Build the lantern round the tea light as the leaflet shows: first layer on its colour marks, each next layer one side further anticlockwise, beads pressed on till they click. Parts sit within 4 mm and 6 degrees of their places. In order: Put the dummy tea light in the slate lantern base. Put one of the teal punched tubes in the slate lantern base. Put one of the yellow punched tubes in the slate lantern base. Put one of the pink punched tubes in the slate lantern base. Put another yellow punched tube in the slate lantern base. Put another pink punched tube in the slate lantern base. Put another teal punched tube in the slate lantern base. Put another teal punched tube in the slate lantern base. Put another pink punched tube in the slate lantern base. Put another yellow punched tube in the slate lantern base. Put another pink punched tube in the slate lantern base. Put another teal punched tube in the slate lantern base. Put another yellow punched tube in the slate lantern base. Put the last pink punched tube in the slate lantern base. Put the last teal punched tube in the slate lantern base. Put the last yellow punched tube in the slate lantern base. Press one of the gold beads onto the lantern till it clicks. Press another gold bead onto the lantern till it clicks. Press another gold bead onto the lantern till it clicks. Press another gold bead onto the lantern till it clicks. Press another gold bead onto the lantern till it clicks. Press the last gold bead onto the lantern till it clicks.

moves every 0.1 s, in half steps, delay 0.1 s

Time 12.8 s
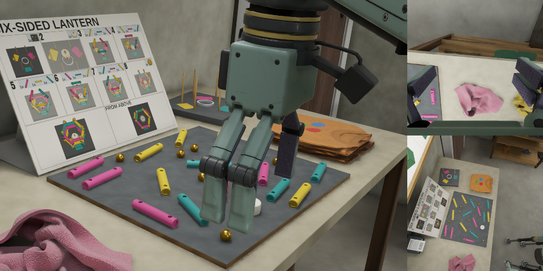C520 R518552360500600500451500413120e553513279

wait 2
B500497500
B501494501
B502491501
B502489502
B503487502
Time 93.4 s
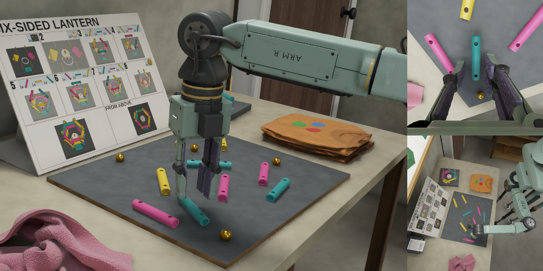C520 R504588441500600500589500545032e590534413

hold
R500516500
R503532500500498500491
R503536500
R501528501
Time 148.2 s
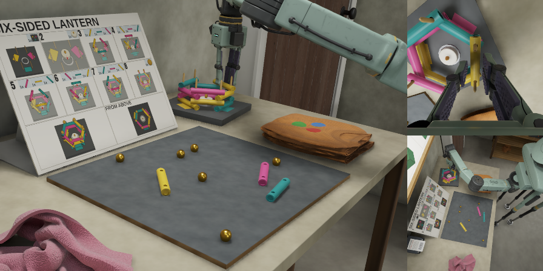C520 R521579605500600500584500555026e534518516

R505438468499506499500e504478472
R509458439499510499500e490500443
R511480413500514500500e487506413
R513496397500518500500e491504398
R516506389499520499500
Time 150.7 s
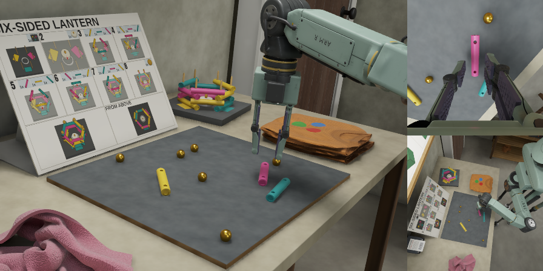C520 R538585484499600500599501484032e591538412

R500508500
hold
hold
R499516501
R498532504500500500491
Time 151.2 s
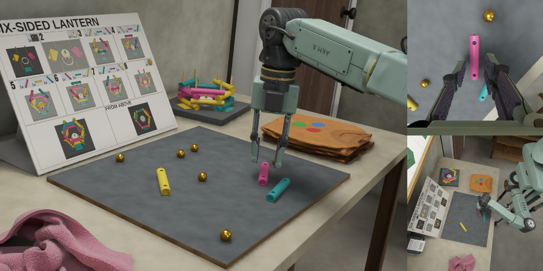C520 R539588484500600500599500484032e591540412

R498536504
R499530501
R500516500
R501506499
hold
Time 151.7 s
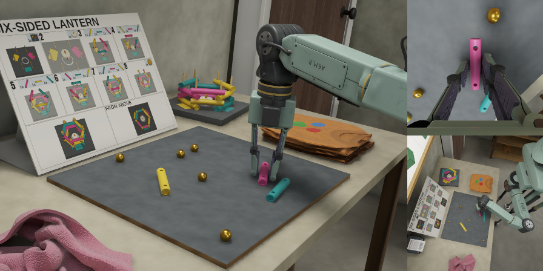C520 R538596484500600500599500484023e591543412

R500500500500500500490
hold
hold
hold
hold
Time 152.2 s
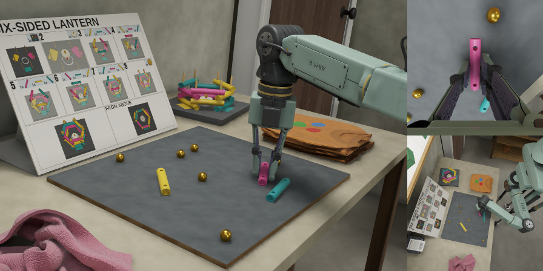C520 R538596484500600500599500484016e591543412

R500500500500500500495
hold
hold
R500484500
R499466501
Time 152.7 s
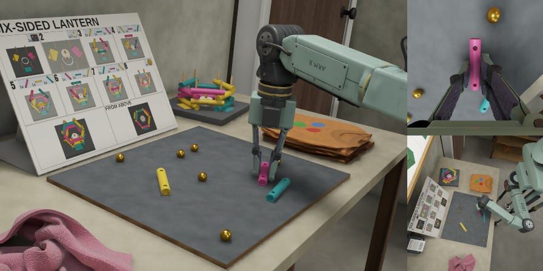C520 R538596484500600500599500484016e591543412

R498438510
R497418523500502500500
R492420549500504500500
R488434575500506500500
R485456597500508500500
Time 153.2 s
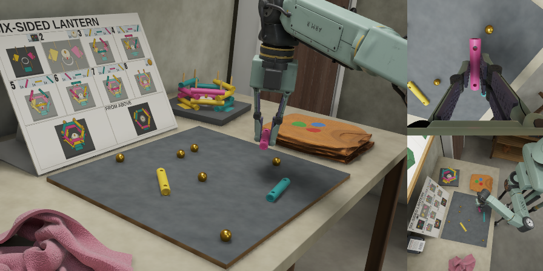C520 R537580490500600500599500483016e585534415

R485474606501510499500
R483486613501510499500
R483490610501508501500
R483490613501508501500
R483490613501510501500
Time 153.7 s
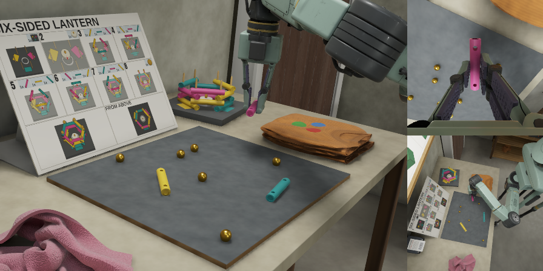C520 R533572520500600499597500474016e561523433

R483490610501510501500
R482490608501510501500
R482488608501508501500
R483490613501508501500
R483490610501510501500
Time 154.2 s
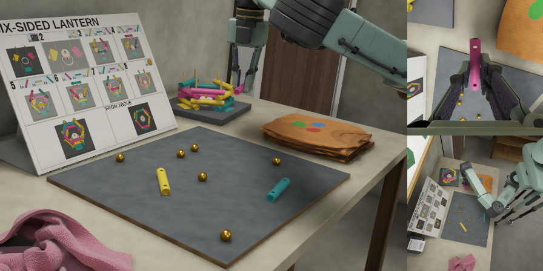C520 R528569550500600499594499466016e542517459

R482490608503510500500
R483490610503510500500
R483492610501510501500
R483498604501508501500
R483506593501508501500
